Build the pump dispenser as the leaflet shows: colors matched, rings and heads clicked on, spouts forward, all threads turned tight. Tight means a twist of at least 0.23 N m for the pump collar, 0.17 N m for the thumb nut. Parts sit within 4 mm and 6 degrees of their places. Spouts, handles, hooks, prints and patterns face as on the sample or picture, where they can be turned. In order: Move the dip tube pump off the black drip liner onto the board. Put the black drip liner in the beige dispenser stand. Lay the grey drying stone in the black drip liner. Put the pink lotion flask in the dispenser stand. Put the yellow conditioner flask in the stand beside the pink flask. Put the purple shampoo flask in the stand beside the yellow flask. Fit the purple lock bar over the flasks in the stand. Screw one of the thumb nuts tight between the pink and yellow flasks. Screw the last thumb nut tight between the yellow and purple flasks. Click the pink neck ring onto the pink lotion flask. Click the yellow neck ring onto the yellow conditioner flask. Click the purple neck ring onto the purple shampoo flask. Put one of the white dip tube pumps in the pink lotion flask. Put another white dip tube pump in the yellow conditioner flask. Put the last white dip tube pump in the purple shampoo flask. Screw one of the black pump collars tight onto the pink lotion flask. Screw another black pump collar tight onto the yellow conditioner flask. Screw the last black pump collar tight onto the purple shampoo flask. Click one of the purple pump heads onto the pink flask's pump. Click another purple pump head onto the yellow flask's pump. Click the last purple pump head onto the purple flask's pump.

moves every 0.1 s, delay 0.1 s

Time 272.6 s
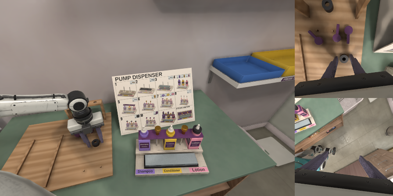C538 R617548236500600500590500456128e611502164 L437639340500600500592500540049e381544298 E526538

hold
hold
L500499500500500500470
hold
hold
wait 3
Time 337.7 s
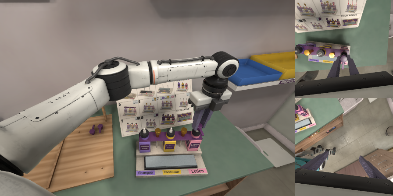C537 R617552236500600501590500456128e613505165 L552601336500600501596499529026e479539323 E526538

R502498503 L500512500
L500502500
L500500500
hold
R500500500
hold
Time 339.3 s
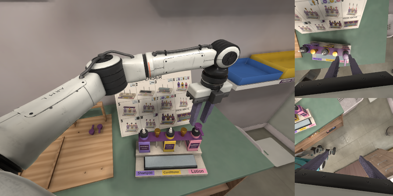C538 R617551236500600500590500456128e612505164 L544591336501600500596499528037e472535325 E526538

L445493509500502501500e445496515
L438498509499502501500
L437501509499502501500
L437502510499502500500
L437503511499502500500
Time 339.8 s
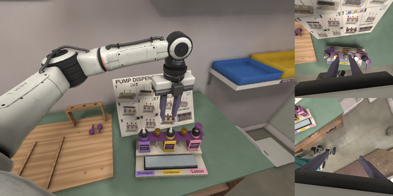C538 R617551236500600500590500456128e612505164 L510590341501600500597499524037e440535330 E526538

L437504511500503501500
L437504511e445501488
L437505511499502501500e446500483
L438506511499503501500e449501480
L438507511
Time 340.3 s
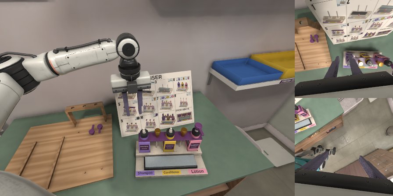C538 R617551236500600500590500456128e613505164 L477593347501600500598499519037e409537322 E526538

L438508512500502501500
L438511512500503501500
L439513512500503501500
L441517512500502501500
L444523512500502500500
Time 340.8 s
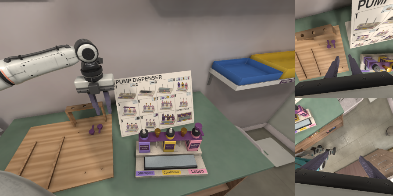C538 R617551236500600500590500456128e613505164 L447599353500600500599500515037e388539307 E526538

L449533511500502500500
L456541509500502501500
L469549507
L482552505500501501500
L491544502
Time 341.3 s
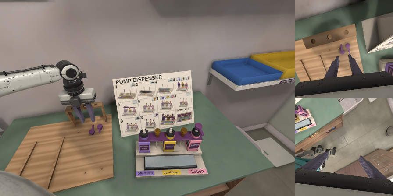C538 R617551236500600500590500456128e613505164 L426622358500600499599500512037e382541299 E526538

L497531500501501500500
L500516500
hold
hold
hold
R500502500 L500507500e500508500
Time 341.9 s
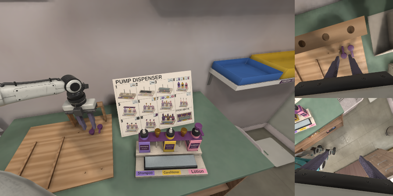C538 R617551236500600500590500456128e613505164 L426631358500600500599500511037e382543300 E526538

L500513500
L500517500
L500517500500499500500
L500517500
L500513500
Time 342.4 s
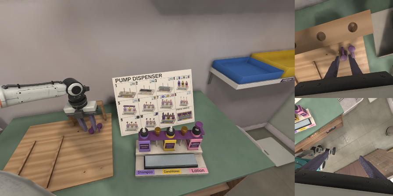C538 R617550236500600500590500456128e612504164 L425637358500600500599500512037e384545301 E526538

hold
L500502500
hold
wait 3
L500499500
L501498500
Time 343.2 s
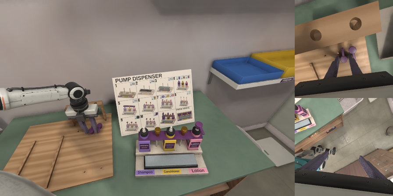C538 R617550236500600500590500456128e612504164 L425639358500600500599500512037e384545301 E526538

hold
L500499500
hold
hold
L500500500500500500475
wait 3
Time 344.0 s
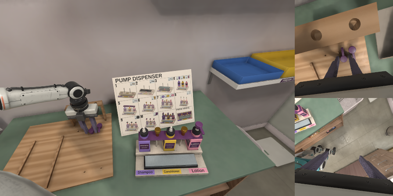C538 R617550236500600500590500456128e612504164 L426639358500600500599500512027e384545301 E526538

hold
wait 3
L500490500500502500500
L501478501500505500500
L505465502500514500500
L511458503500523500500
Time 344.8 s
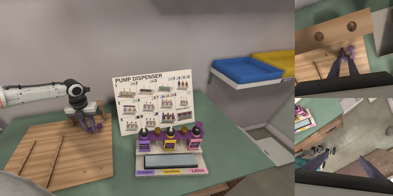C538 R617550236500600500590500456128e612504164 L427630358500600500600500502026e383543300 E526538

L520459504500529500500
L528465504499532500500
L533472504499532501500
L535477502500532500500
L536482499500532500500e516496517
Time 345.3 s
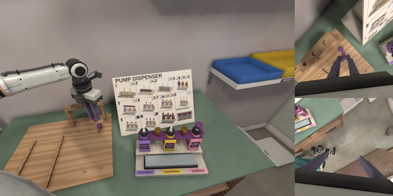C538 R617550236500600500590500456128e612504164 L441612360500600500584500446026e388543307 E526538

L536485498500532500500e518497517
L536486497500532500500
L535489496499532500500
L534490495500533500500
L534490495500532499500
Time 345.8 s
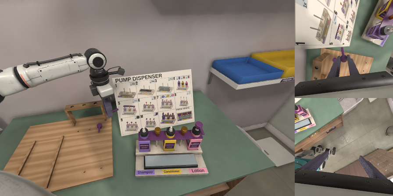C538 R617550236500600500590500456128e612504164 L459605358500600500544500410026e399542316 E526538

L534490494500532499500
L533491493500532500500
L533492492500532500500e523495513
L534492492500532500500
L534492491500532500500
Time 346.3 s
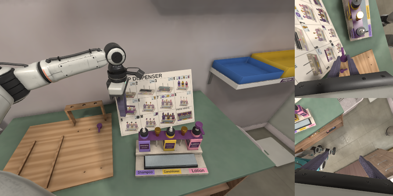C538 R617550236500600500590500456128e612504164 L477600355500600500484500401026e411541323 E526538

L534493490500532500500
L535493490500532499500
L535493489500533499500
L536492487500533500500
L538493485501532500500
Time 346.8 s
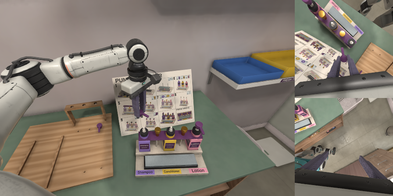C538 R617550236500600500590500456128e612504164 L496596349500600500430500429026e427540328 E526538

L540493483501532500500e534493506
L540494482500532500500
L540495480500530499500
L538498478500527499500
L529502481500520500500
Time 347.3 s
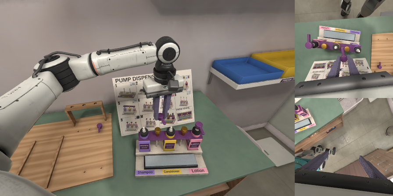C538 R617550236500600500590500456128e612504164 L517593339500600500402500480026e446538330 E526538

L518506486500513500500
L508506493500507499500
hold
hold
hold
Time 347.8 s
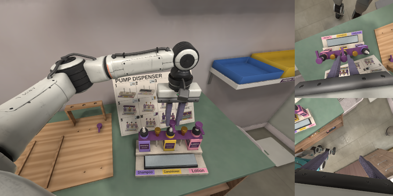C538 R617550236500600500590500456128e612504164 L524595334501600500400501497026e450539330 E526538

hold
L500501501
L500503501500499501500
L500505501
L500504500500500500500
L500504500
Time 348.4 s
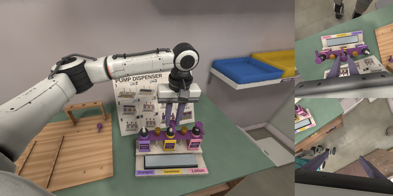C538 R617550236500600500590500456128e612504164 L524596334500600500400500497026e450540330 E526538

L500504500
hold
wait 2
L500505501
L500508501
L500514501
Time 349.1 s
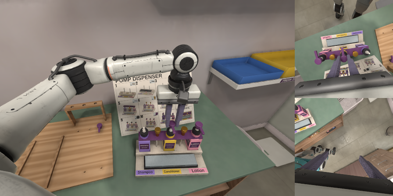C537 R617550236500600500590500456128e612504164 L524597334500600500400500497026e450540330 E526538

L500519501
L500524501
L500522501
L500523502
L500522502
